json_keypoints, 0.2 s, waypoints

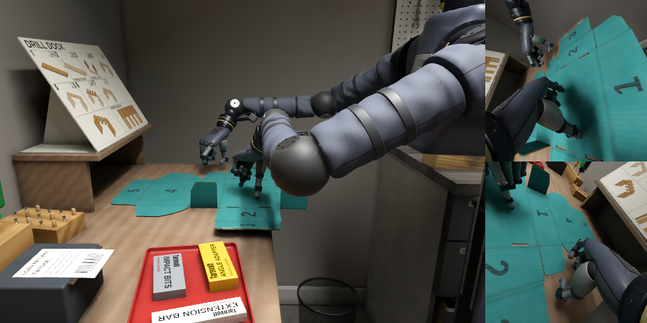R 650 -264 3, 4 7 -100, 51 86 7, 28, tips 16 17 107, 16 77 107, 6 44 74, -10 40 66, -22 39 59. L 498 -75 5, 15 10 -98, -57 82 -1, 64, tips 15 7 124, 15 -100 125, 6 -44 74, -10 -40 66, -21 -39 59. Base. Camera 333 835 339, 19 -94 -27, -98 -20 0
{"right": {"points": [645.8, -271.6, 122.3, 637.7, -284.4, 0.8, 662.3, -243.0, 4.4], "thumb": [15.9, 17.1, 106.5], "index": [16.2, 77.0, 107.4], "middle": [6.2, 43.7, 74.0], "ring": [-9.9, 40.1, 65.8], "little": [-21.6, 38.9, 59.5]}, "left": {"points": [480.0, -86.5, 122.6, 474.5, -40.1, 4.4, 522.1, -108.9, 4.8], "thumb": [14.9, 6.9, 124.5], "index": [14.5, -99.8, 125.3], "middle": [6.1, -43.7, 74.4], "ring": [-9.8, -40.1, 66.1], "little": [-21.4, -39.3, 59.4]}, "base": [0.0, 0.0, 0.000]}

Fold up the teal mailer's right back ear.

{"right": {"points": [645.8, -271.6, 122.2, 637.6, -284.6, 0.8, 662.4, -242.7, 4.4], "thumb": [15.8, 16.8, 106.4], "index": [16.2, 77.8, 107.9], "ring": [-10.0, 40.1, 65.9], "little": [-21.4, 39.0, 59.5]}, "left": {"points": [478.3, -85.5, 123.6, 472.8, -39.6, 5.4, 520.2, -107.9, 5.8], "thumb": [15.0, 6.9, 124.5], "index": [14.6, -99.8, 125.4], "middle": [6.1, -43.7, 73.7], "ring": [-9.9, -40.1, 65.4], "little": [-21.0, -39.0, 59.1]}}
